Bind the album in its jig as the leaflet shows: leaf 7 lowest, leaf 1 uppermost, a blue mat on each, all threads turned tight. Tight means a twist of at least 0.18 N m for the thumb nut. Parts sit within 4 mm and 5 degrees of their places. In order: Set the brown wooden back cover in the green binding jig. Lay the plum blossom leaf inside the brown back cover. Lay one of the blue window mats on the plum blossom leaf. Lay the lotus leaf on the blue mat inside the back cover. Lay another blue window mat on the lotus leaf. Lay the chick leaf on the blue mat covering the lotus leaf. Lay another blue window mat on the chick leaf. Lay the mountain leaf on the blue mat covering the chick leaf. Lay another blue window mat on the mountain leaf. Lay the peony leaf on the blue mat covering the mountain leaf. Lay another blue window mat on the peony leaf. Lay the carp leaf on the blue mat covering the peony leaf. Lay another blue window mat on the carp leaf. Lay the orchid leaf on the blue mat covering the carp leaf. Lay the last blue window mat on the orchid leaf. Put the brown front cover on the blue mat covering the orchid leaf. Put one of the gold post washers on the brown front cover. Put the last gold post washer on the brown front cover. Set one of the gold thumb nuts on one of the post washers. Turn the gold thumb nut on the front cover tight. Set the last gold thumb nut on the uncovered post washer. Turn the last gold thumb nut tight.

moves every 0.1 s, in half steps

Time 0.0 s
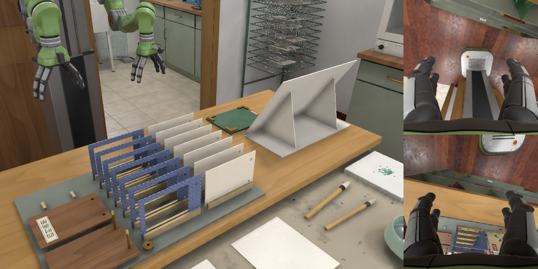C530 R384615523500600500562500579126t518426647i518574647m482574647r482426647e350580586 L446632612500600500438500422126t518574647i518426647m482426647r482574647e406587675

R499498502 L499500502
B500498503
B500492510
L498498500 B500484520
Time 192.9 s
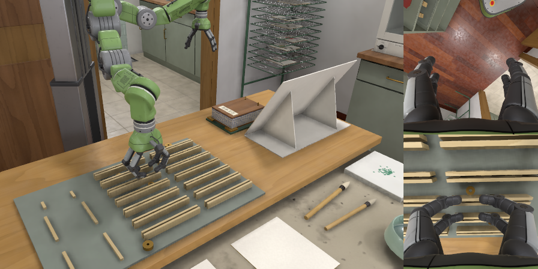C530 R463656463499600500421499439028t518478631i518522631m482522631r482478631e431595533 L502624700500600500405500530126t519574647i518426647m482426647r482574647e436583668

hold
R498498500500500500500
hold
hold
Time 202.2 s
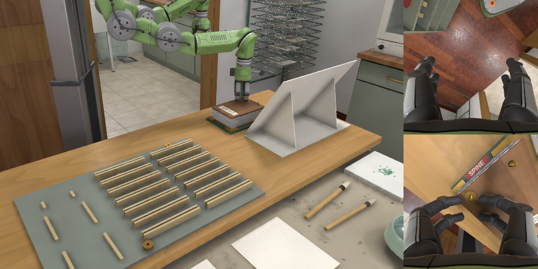C530 R545650591500600500496500400027t518478630i518521631m482521631r482479631e471582572 L502624700500600499405500530126t519574647i518426647m482426647r482574647e435582668

R498492499
R495484495
R491474490
R477472471502504501500i500501500m500501500r500499500
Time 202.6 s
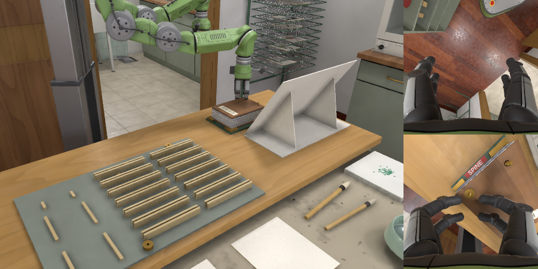C530 R545647590500600500496500400027t518478630i518521631m482521631r482479631e470581572 L502624700500600499405500530126t519574647i518426647m482426647r482574647e435582668

R456478445503510505500
R435492419504514509500
R423502401505516511500
R415508393505516513500e440520455
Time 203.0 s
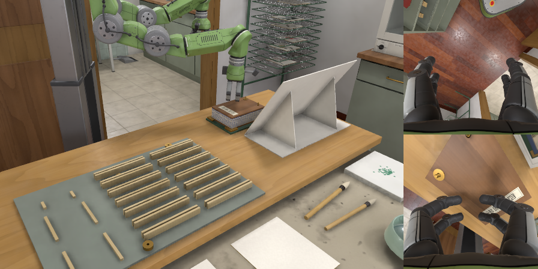C530 R533645576495600503487502401028t518478630i518522631m482522631r482478631e459584564 L502624700500600499405500530126t519574647i518426647m482426647r482574647e435582668

R412508389505516513500e441518459
R414510389505516513500e446516462
R414510391505518513500
R414510391503518514500
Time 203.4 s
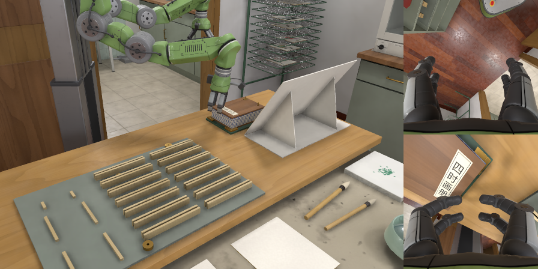C530 R516647553488599508475505403028t518478630i518522631m482522631r482478631e447587556 L502624700500600499405500530126t519574647i518426647m482426647r482574647e435582668

R412510389503518514500
R412512389505516513500
R412512389505516513500
R412510391503518514500
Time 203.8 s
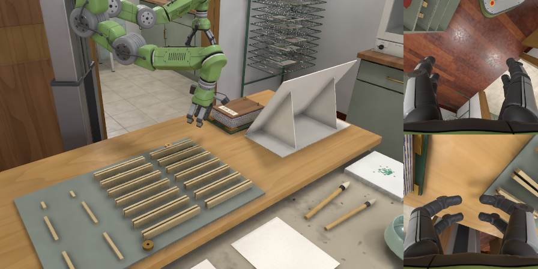C530 R498649531481597514463506407028t518478630i518522631m482522631r482478631e439587551 L502624700500600499405500530126t519574647i518426647m482426647r482574647e435582668

R412510389503518514500
R412512389503516514500
R414514389503516514500
R412514391503518512500
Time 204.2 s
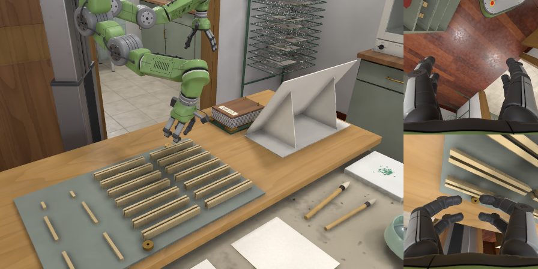C530 R481651508475595520451506413028t518478630i518522631m482522631r482478631e437586544 L502624700500600499405500530126t519574647i518426647m482426647r482574647e435582668

R412514391503518512500
R411512392505516511500
R411510392505516511500
R407506393503518512500e501502426 Le500498500
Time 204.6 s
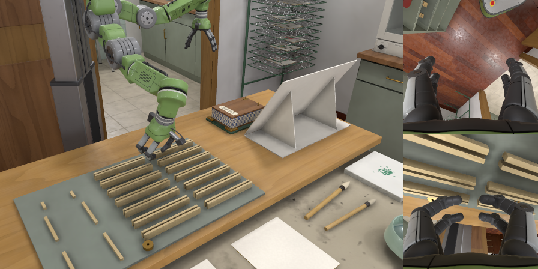C530 R463654486471592528440505420028t518478630i518522631m482522631r482478631e437586531 L502624700500600499405500530126t519574647i518426647m482426647r482574647e435582668

R404504397503518512500
R398500401505518513500
R393496406505520513500
R391496415505520511500
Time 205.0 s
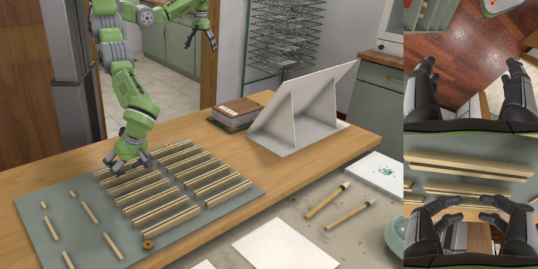C530 R443654465468587536429503430028t518478630i518522631m482522631r482478631e436583513 L502624700500600499405500530126t519574647i518426647m482426647r482574647e435581668

R391496423505518511500
R407494436504514509500
R432496455504510507500
R461498476501506504500
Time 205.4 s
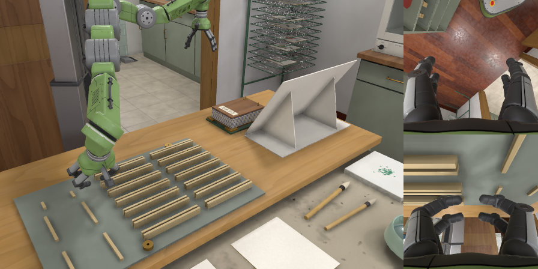C530 R424654452467583544421501439028t518478630i518522631m482522631r482478631e430577496 L502624700500600500405500530126t519574647i518426647m482426647r482574647e435581668

R484498492
hold
hold
hold
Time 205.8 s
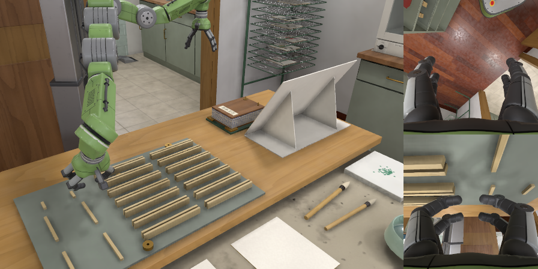C530 R422654451467583544421501439028t518478630i518522631m482522631r482478631e430576495 L502624700500600500405500530126t519574647i518426647m482426647r482574647e435581668

hold
hold
R499498502
hold
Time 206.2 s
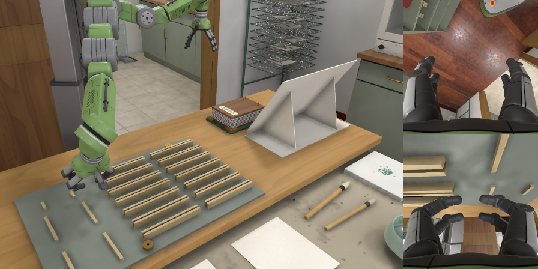C530 R422654451467583544421500439028t518478630i518522631m482522631r482478631e430576495 L502624700500600500405500530126t519574647i518426647m482426647r482574647e435581668

hold
hold
B502504500
B509514500
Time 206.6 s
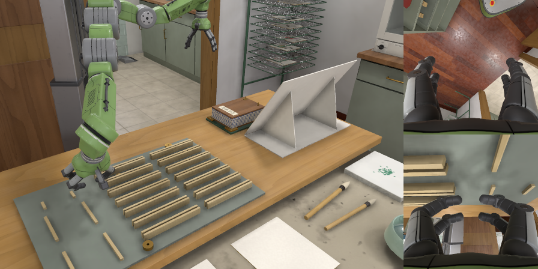C530 R422654451467583544421501439028t518478630i518522631m482522631r482478631e430576496 L502624700500600500405500530126t519574647i518426647m482426647r482574647e436581668

B519527501
B526538501
B529542501
B526539501
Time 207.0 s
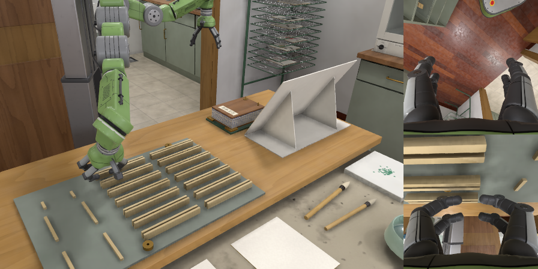C530 R431654465467583544421501439028t518478630i518522631m482522631r482478631e439577511 L511624715500600500404500530126t519574647i518426647m482426647r482574647e444581683

B519528501
B509513501
hold
hold
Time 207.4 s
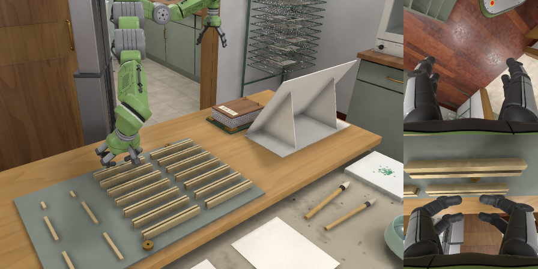C530 R438653475466584543421500439028t518478630i518522631m482522631r482478631e444576517 L516625725500600499404500529126t519574647i518426647m482426647r482574647e448581690

hold
hold
hold
hold
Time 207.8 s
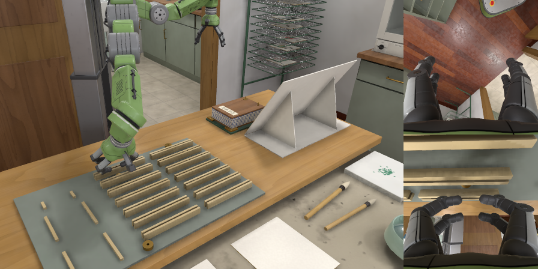C530 R436654472467583544421501439028t518478630i518522631m482522631r482478631e444577517 L515624721500600500404500529126t519574647i518426647m482426647r482574647e449581690

hold
hold
hold
hold
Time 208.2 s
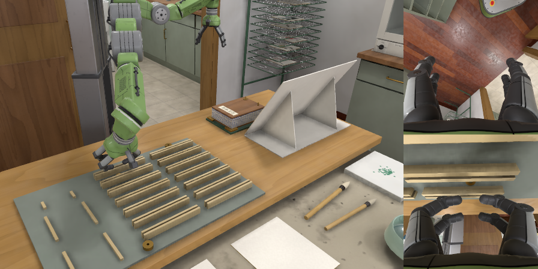C530 R437653473466583544421500439028t518478630i518522631m482522631r482478631e444576517 L516624723500600500404500529126t519574647i518426647m482426647r482574647e449581690

hold
hold
R501496506
hold
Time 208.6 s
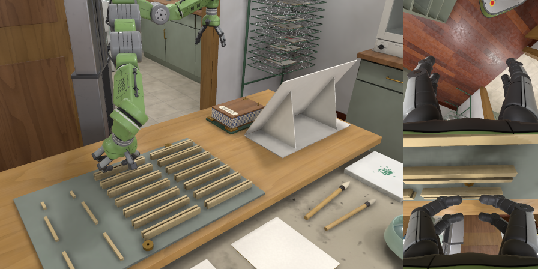C530 R437654473467583544421500439028t518478630i518522631m482522631r482478631e444576517 L515624722500600500404500529126t519574647i518426647m482426647r482574647e449581690

hold
R497506503
R497516505
R497526507
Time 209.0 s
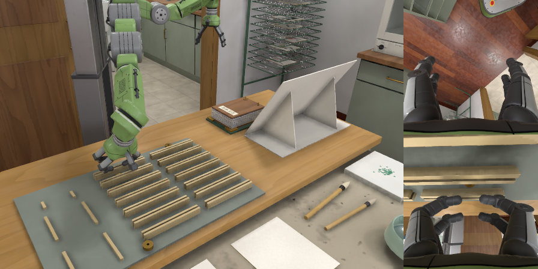C530 R437655474467583544421501439028t518478630i518522631m482522631r482478631e444577517 L515624722500600500404500529126t519574647i518426647m482426647r482574647e449581690

R499530504
R499530504
R499522502
R499514502
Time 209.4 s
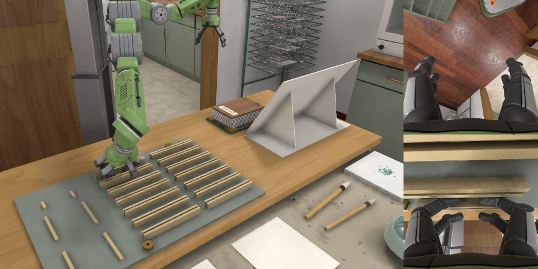C530 R437661474466583544421500439028t518478630i518522631m482522631r482478631e444578516 L516624722500600500404500529126t519574647i518426647m482426647r482574647e449581690

R498508500t500503500i500497500m500497500r500503500
Rt500505500i500495500m500495500r500505500
Rm500495500r500505500
Rt500503500i500495500m500495500r500505500
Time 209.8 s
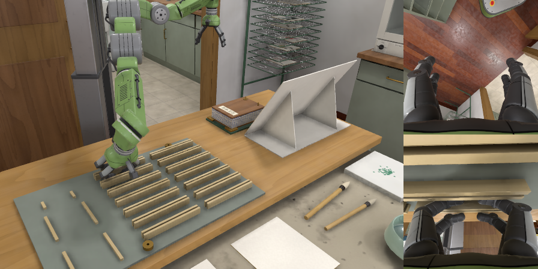C530 R437662474466583544421500439020t518483630i518518630m482518630r482482630e445578515 L515624723500600500404500529126t519574647i518426647m482426647r482574647e449581690

Rt500502500i500496500m500495500r500505500
Rt500502500i500496500
Rt500503500i500496500r500503500
Rt500499500i500500501r500501500
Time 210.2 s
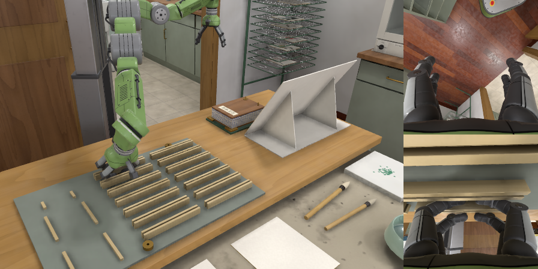C530 R437662474467584544421500439014t518485630i518515630m482513630r482487630e445578515 L515624722500600500404500529126t519574647i518426647m482426647r482574647e449581690

Rt500505497i500490495m500490495r500510495
Rt500512493i500481488m500481488r500519488
Rt500516491i500476485m500478485r500522485
R499498504t500514492i500479487m500486491r500514491
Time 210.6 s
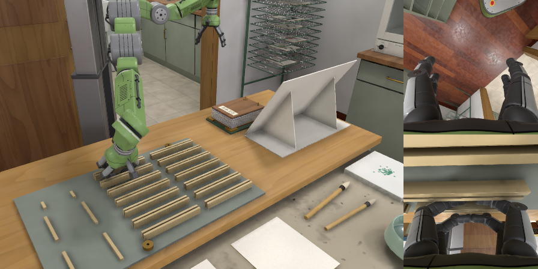C530 R437662474467584544421500439013t518485630i518514630m482506627r482494627e444578515 L515624722500600500404500529126t519574647i518426647m482426647r482574647e449581690

R499494504t501513493i500481489m500488493r500512493
R499484504t501510494i500484492m500491496r500509496
R501472504500498502500t500507496i500489495m500495499r500504499
R515462513500492500500t500503497i500495498m500501501r500499501
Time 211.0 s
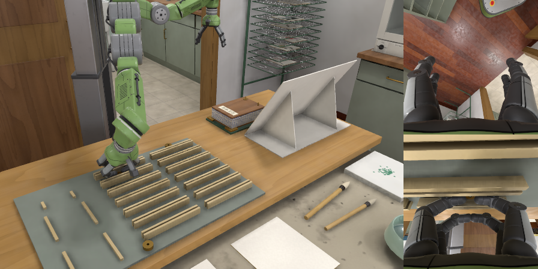C530 R437659474466583544421500439013t519485631i518514630m482506628r482494628e444578517 L516624722500600500404500529126t519574647i518426647m482426647r482574647e449581690

R535458527500484500500t500502498i500497498m500502501r500498501
R566464546500472500500r500498501
R594474560500460502500e545524576
R611482568500452502500i500497499m500501501
